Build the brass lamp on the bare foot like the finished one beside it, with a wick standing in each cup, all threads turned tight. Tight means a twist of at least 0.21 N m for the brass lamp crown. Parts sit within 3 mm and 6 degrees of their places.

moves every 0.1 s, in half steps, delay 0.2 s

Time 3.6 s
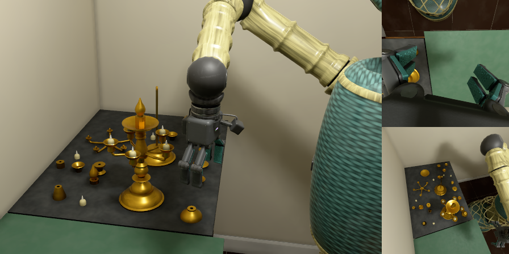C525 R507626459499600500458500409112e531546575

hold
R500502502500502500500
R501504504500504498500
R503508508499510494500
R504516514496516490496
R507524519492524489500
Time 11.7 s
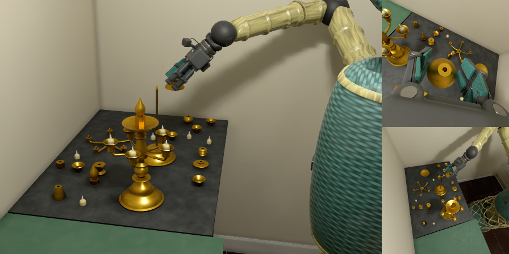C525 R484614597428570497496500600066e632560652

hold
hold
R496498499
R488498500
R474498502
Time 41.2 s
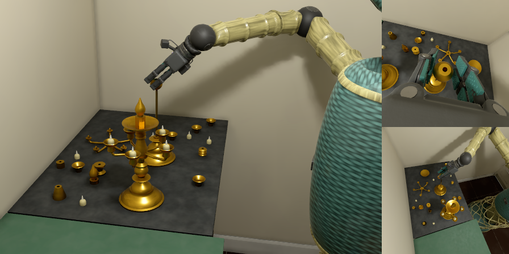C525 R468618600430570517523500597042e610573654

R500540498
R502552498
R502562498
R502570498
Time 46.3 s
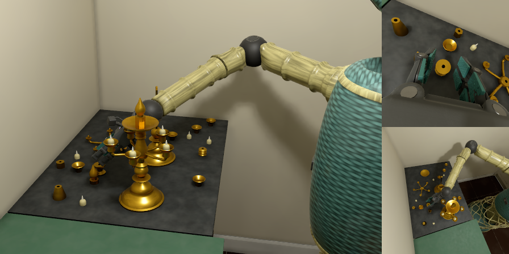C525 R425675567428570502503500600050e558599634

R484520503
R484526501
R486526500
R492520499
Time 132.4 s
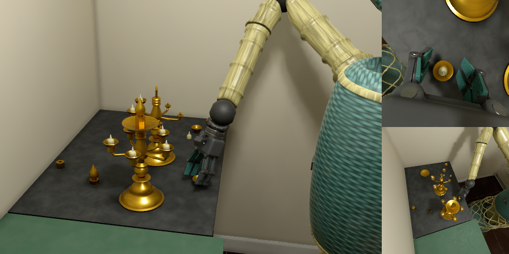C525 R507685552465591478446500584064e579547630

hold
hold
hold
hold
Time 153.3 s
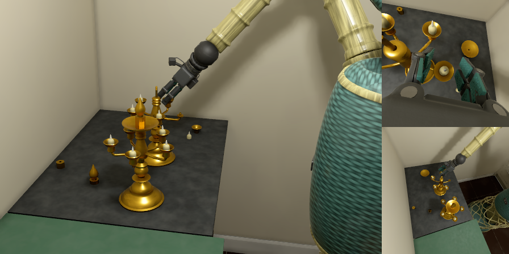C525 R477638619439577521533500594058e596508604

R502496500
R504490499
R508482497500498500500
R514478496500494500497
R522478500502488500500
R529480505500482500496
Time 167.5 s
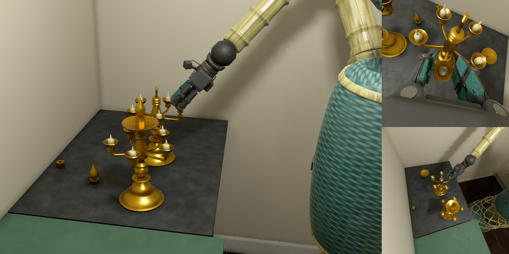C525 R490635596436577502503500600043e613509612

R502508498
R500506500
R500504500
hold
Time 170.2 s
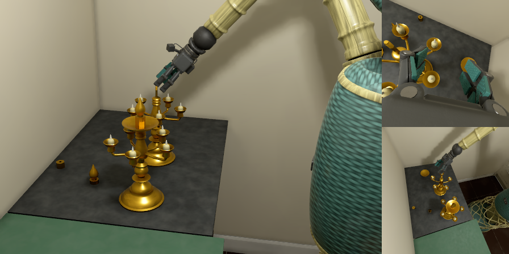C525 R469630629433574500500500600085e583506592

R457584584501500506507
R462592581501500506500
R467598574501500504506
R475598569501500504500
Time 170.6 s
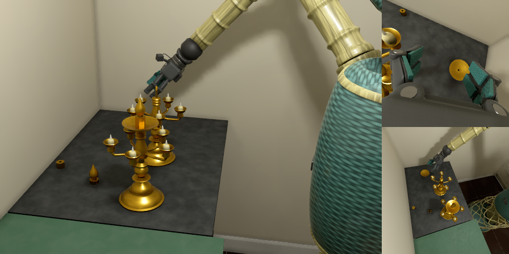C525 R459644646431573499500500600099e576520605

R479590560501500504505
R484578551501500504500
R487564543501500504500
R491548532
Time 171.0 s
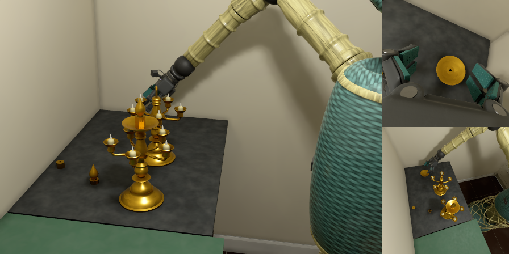C525 R452667663430571498498501600110e568545622

R495534521
R496516511502500502500
R498504502
hold
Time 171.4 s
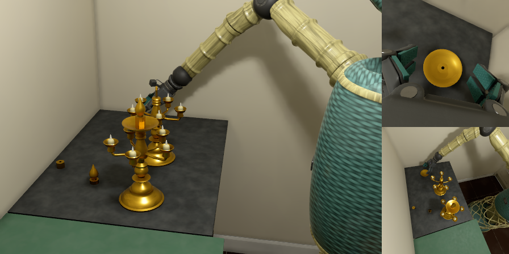C525 R450677669429570498498501600110e566554626

hold
R500504500
R496512499
R492520499
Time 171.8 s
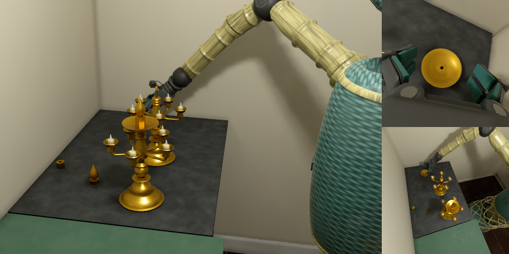C525 R450677669428570499498500600110e567555627

R488524498
R483530497
R479530497
R480524499
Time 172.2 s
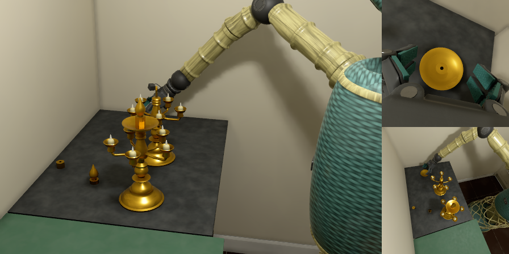C525 R448682669429570499498500600110e564560628

R482516499
R484508499
R488506498
hold
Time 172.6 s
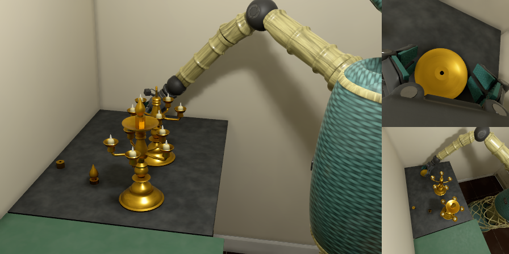C525 R443687669429570499498500600110e560564627

hold
R502498498500502502486
R500498498
R500498498500500500500
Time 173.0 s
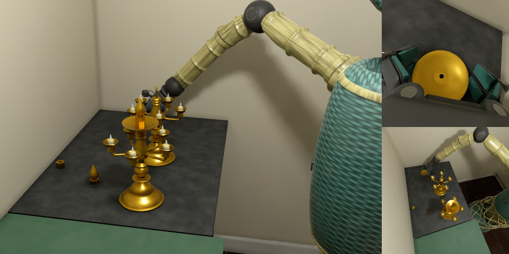C525 R442688669428570499498500600110e560565627

hold
hold
hold
hold
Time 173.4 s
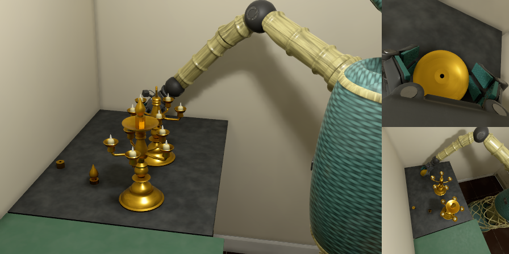C525 R442688669428570499499500600106e560565627

R500494500
R502488498
R505476493500502500500
R510462488e508462489
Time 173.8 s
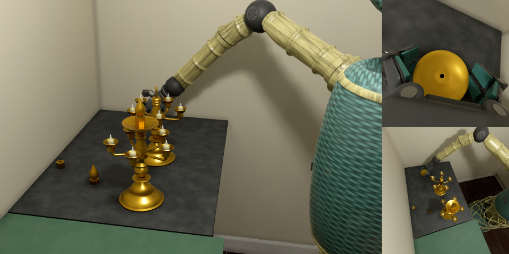C525 R442687669428570499499500600106e560564627

R518446483500504500500
R524432476500508500500
R533420468500510498500
R539408463500510498500
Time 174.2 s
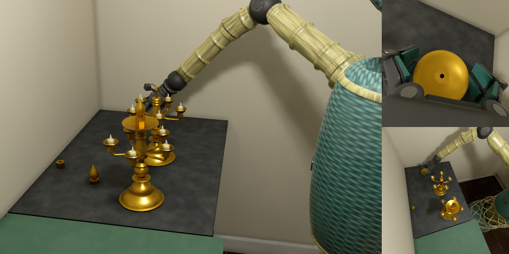C525 R446676665428569502503500600106e566553626

R544400457500512498500
R549398452500514500500
R550400445500514500500
R551404441498514498500
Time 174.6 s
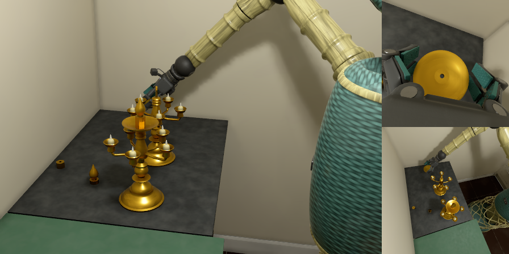C525 R455655656428569509512499599106e581535623

R550408435498514498500
R549412425500514498500
R548422419500512498500
R547432414500510500500
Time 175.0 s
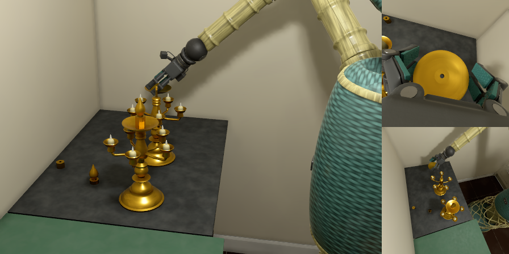C525 R466634642430569517523500597106e600520619

R543442404500510500500
R541448400500510498500
R538456395500508498500
R533464391500508498500
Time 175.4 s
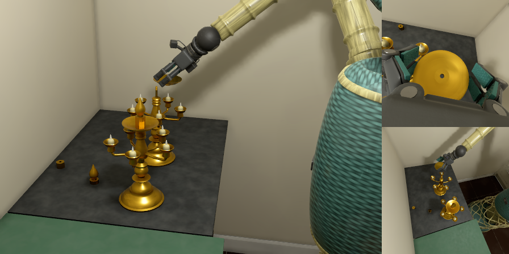C525 R477621623431569522531500595106e614512616

R531474402500506500500
R525482415500506500500e504470463
R519486430
R513490441500502498500
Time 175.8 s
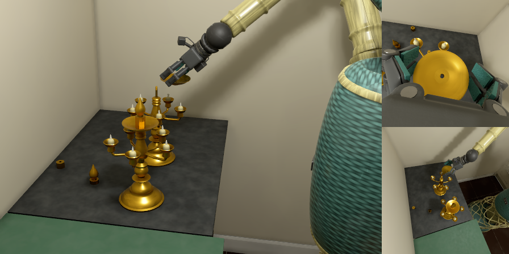C525 R483615604432569526535500594106e618507610

R508494462
R505496479498502500500
R503498491
R501498496500500500500
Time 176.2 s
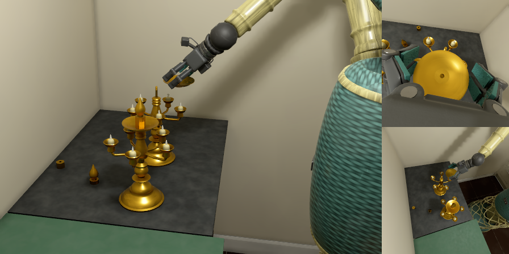C525 R486613593433570527537500593106e618502604

R500500498
hold
R498500500
R492498503
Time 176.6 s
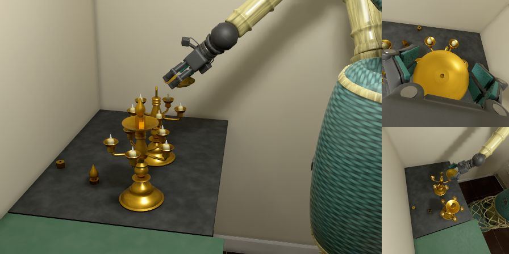C525 R486613592433570527537500593106e618502604

R485500504
R471502509
R456500515
R445502521
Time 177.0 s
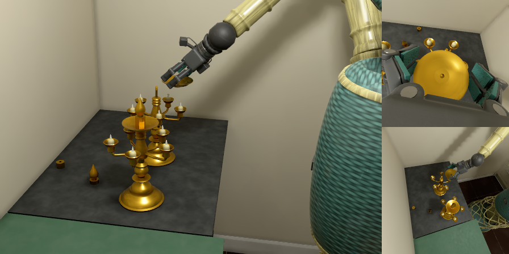C525 R483613594433570527537500593106e615502604

R437502524
R443504521
R456504517
R473504510
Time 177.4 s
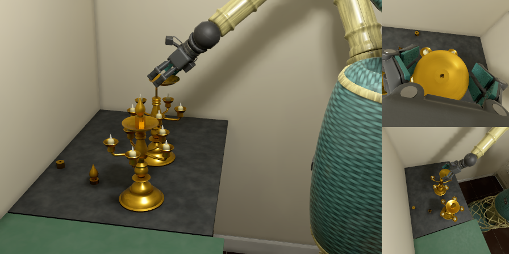C525 R470614598434570527537500593106e604504603

R485506504
R494510501
R498510500
R500508500
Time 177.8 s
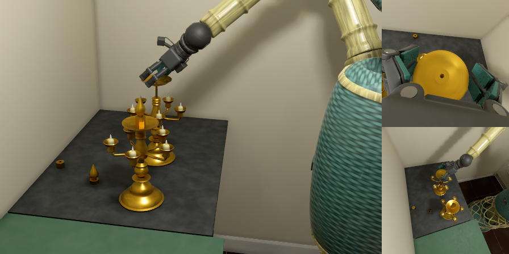C525 R466615600433570527537500593106e600506603

R500508500
R500508498
R500506498
hold
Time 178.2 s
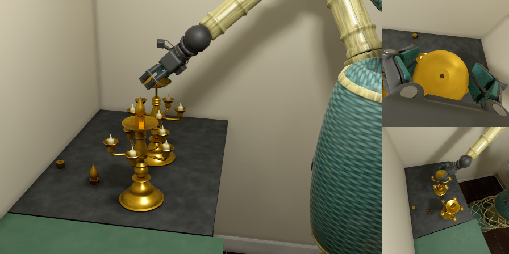C525 R466617600433570527537500593106e600507604

hold
hold
R500504500
R500508500
R500514500
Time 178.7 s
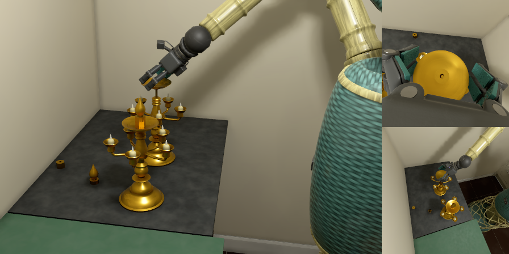C525 R466618600433570527537500593106e599508605

R500520498
R500526498e487512508
R500536498
R498530500
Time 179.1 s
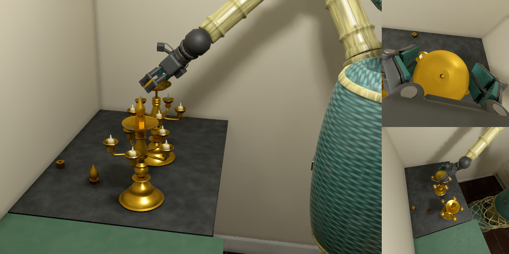C525 R466621600433570527537500593106e597509606

R500516500500500500510
R502506498
hold
hold
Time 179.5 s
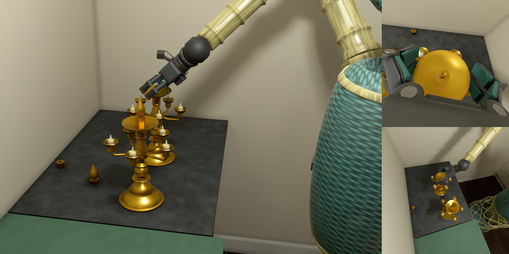C525 R466626600433570527537500593112e596512609

hold
hold
hold
R502496498
R506492497
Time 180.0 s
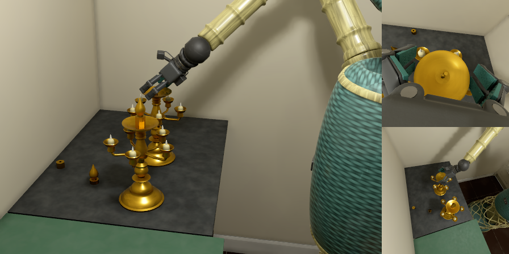C525 R466626600433570527538500593112e596512609

R509484494500500498500
R509478492497500496497
R500476488497498492500
R486478486496498490492
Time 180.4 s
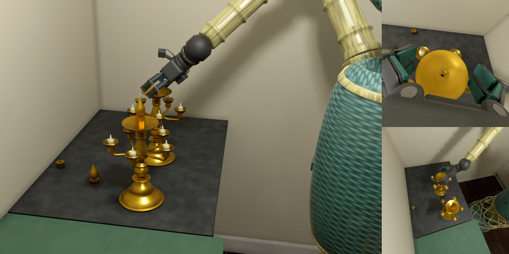C525 R467623599434571526537500593112e598509606

R465478481496496490500
R448480478496494490493
R427488477496494490500
R407500478497492492492
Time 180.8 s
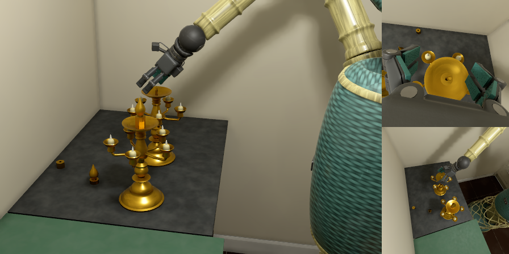C525 R462619596438575523535500594101e595505599

R395518478499492496500
R391532477500490500492
R395546474501490504500
R401560475501490506491e405552477
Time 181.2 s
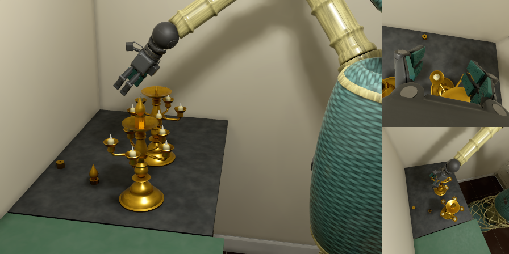C525 R439621590441579518529500596082e575516599

R409574476501492508500e406554468
R413586473501492508492e409560466
R419594472501490508500
R421598474502490510492
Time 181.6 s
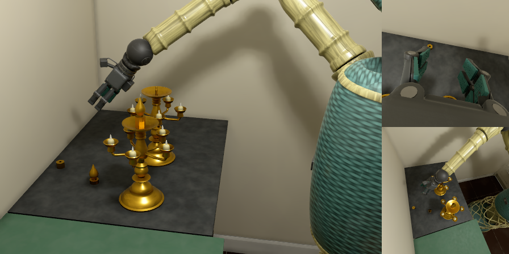C525 R418637585437577514523500597065e554530594

R423600476502490510500
R425596475504490510495
R434586478503492508500
R444574481501494506496
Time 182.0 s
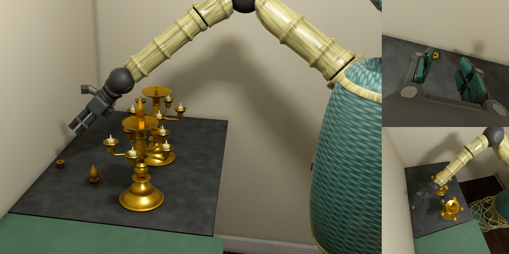C525 R401658579432573510515500599051e536547586

R455558487501494506500
R464546490501496506500
R475530494501498504500
R485518494500498502500
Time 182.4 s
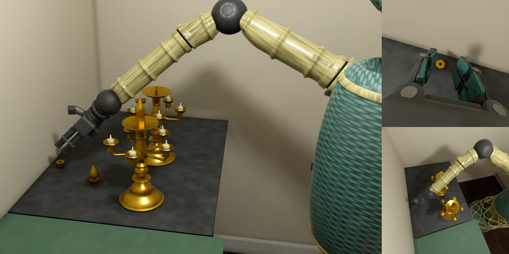C525 R390672576429570508511500599047e527561582

R494506499
R500502500
hold
hold
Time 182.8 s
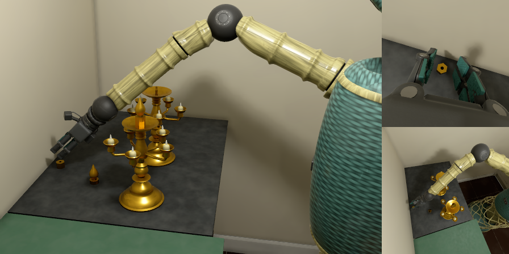C525 R388675575429570508510500599047e526564582

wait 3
R502500500
hold
R500500500
hold
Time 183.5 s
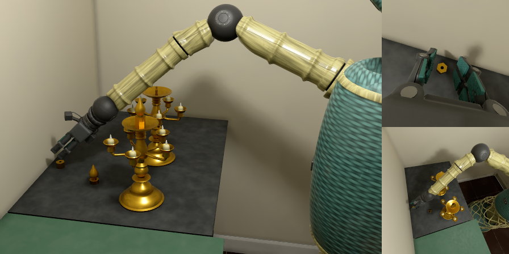C525 R389675575429570508510500599047e526564582

R500500500
R500498500501500504500
R502496500501500506500e504500510
R502496500499500506500e507506521
R500494500499498508500e512514535
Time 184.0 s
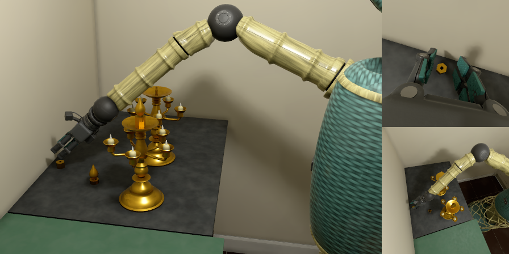C525 R389675575427568508510500599047e526564583

hold
hold
hold
R500500498502500498500e497498494
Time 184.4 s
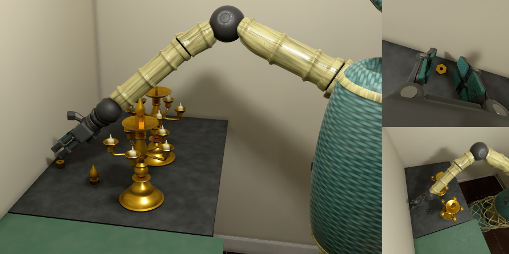C525 R389674575425565507510500600047e527565587

R502508500501500492500e488486465
R500506500498500490500e482476440
R498498498499500494500e486480452
hold
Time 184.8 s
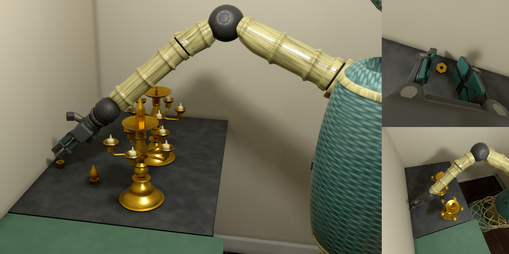C525 R389675575428569507509500600047e525563581

hold
hold
R496504499
R491508497
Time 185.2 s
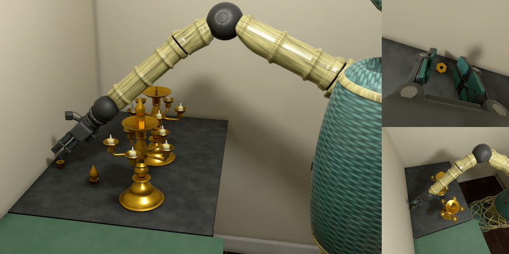C525 R389675576428569507510500600047e525562578

R490518500
R486526502
R484532503
R486534500
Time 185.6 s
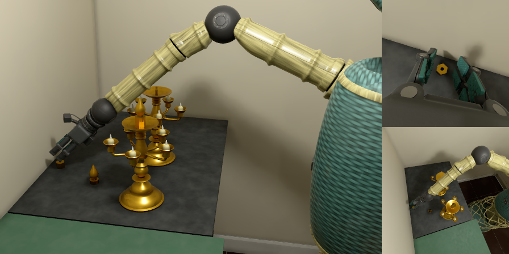C525 R386678575429570507510500600047e523566577

R490530500
R494524499
R496510501
R500504500
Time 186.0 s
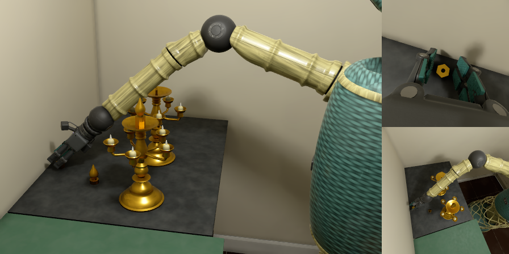C525 R384685576428570507510500600047e520572577

hold
R500500500500500500468
hold
hold
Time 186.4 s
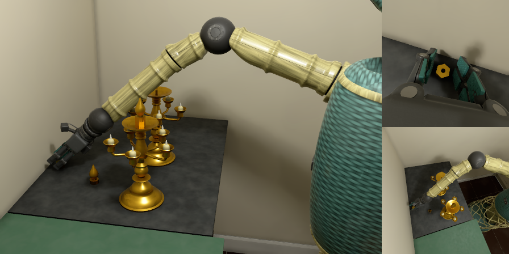C525 R384686576428570507510500600047e520573577

hold
hold
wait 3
R502494498
R504486499
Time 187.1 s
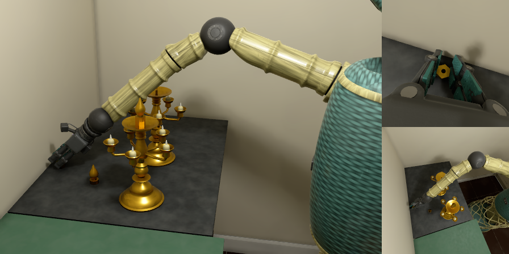C525 R384686576428570507510500600026e520573577

R510474500
R520464501e514460502
R533448503
R545434503
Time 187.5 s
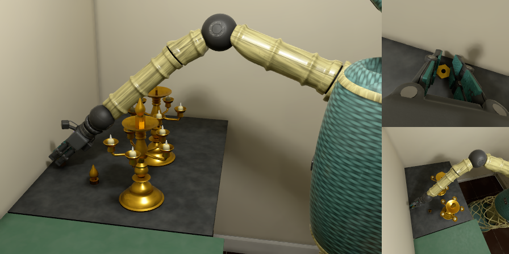C525 R386681576428569507510500600026e522568577

R558420505
R568412505
R580404505
R586404505500502498500
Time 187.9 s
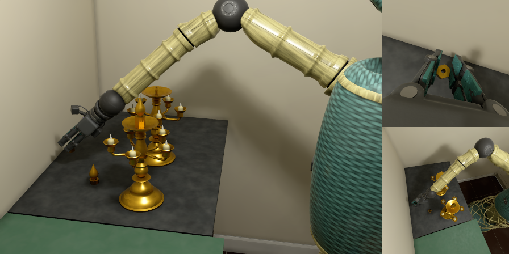C525 R397664577428569507510500600026e533551585

R588400506e580394507
R588402506e582396495
R590404508e588400492
R593408510
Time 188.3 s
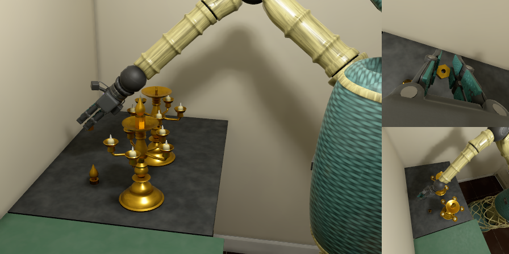C525 R414645578428569508511500599026e546535590

R596412515500502498500
R598418517
R603428522500502498500
R608442529
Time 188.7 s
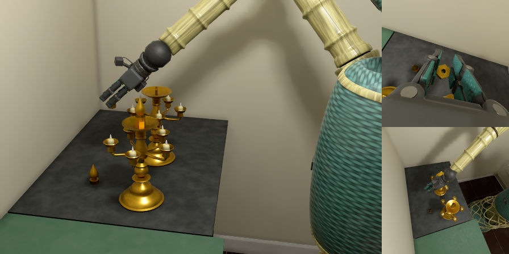C525 R434626581428569508511500599026e567515590

R609456537e609454509
R610468541e607464513
R599480539500502498500e596474515
R587486537e583482515
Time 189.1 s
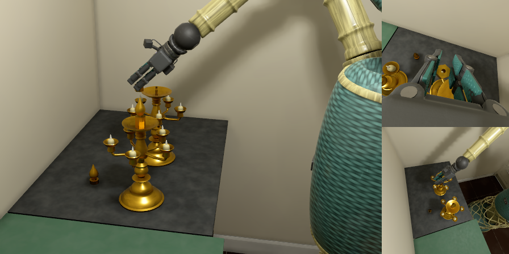C525 R460613589428569508512500599026e597501593

R570494531e567488512
R555500526e550494510
R537502518500502500500e533496507
R522500509e520498501
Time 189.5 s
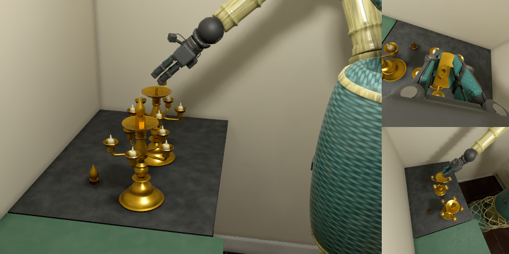C525 R476611596429570509512500599026e613499598

R509500505e508498497
Re499498496
hold
hold
